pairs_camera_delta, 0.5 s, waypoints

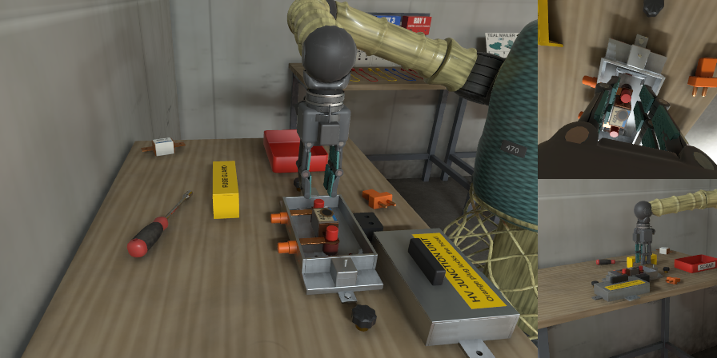R 91 8 717, -2 90 44, 99 -4 12, 35. Base. Camera 409, 2 -90 -44

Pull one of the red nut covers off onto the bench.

position x=-1 y=+24 z=+13 grip=+1 | base forward=+0 left=+0 turn_left=+0.0
